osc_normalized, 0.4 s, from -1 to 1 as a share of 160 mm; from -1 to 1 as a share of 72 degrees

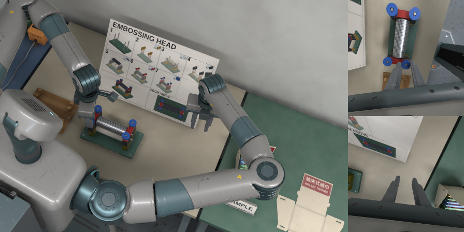R 548 -313 111, 0 1 -100, 31 -95 -1, 38. L 360 27 122, 0 1 -100, -91 -41 0, 27. Base. Camera -295 -490 1617, 48 16 -86, 47 -87 10

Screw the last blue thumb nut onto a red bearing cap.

[0.000, 0.000, 0.000, 0.000, 0.000, 0.000, 0.41, 0.000, -0.001, -0.001, 0.000, 0.001, -0.311, 1.00, 0.000, 0.000, 0.000]
